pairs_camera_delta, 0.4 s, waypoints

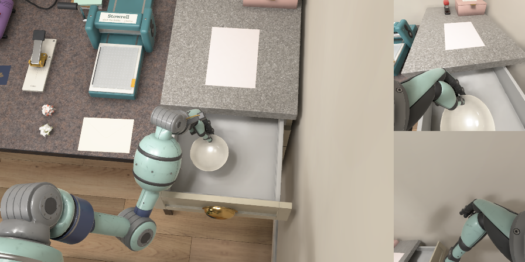R 0 448 874, 19 -56 81, 98 15 -12, 96, tips 15 -12 123, 21 106 124, 4 106 125, -13 107 122. L 34 18 1458, 50 63 59, 0 68 -73, 0, tips 15 -42 124, 25 -52 125, 6 -53 124, -10 -42 56. Camera 1455, -6 -41 -91

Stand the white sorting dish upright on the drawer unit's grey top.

R: position x=+0 y=+0 z=+0 | L: position x=+67 y=-68 z=-29 rotation rx=-5.9 ry=-7.0 rz=-22.4 thumb thumb_x=+6 thumb_y=-38 thumb_z=-23 index index_x=-6 index_y=+17 index_z=-8 middle middle_x=-1 middle_y=+18 middle_z=-11 ring ring_x=+0 ring_y=+0 ring_z=+1
